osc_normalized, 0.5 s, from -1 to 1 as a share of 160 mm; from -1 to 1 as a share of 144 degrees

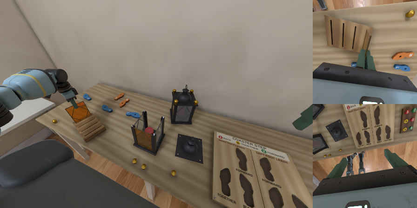R 437 -268 405, 0 0 -100, 0 -100 0, 110. L 435 708 143, -2 0 -100, 32 95 -1, 4. Base. Head 23 40. Camera 172 33 591, 70 30 -65, 39 -92 0

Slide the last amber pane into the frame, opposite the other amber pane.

[0.000, 0.000, 0.000, 0.000, 0.000, 0.000, -1.00, 0.003, -0.019, 0.189, -0.002, -0.001, -0.004, 0.99, 0.000, 0.000, 0.000, 0.000, 0.000]
